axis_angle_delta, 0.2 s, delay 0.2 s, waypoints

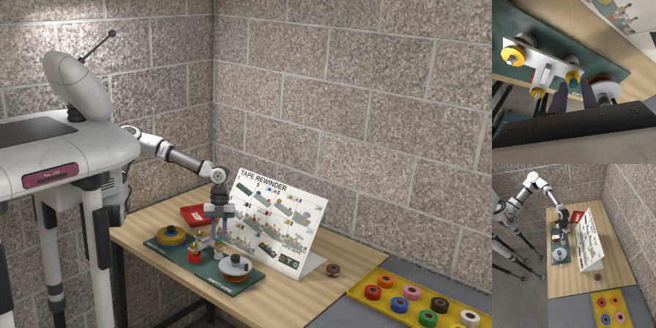R 619 -105 102, -22 -22 -95, 69 -73 1, 26. Base. Camera -472 -1221 996, 69 63 -36, 68 -73 3

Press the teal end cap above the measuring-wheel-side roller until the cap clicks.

position: 0.0 0.0 0.8; rotation: 0.68 -0.73 0.00 6.6
base: 0.0 0.0 0.0
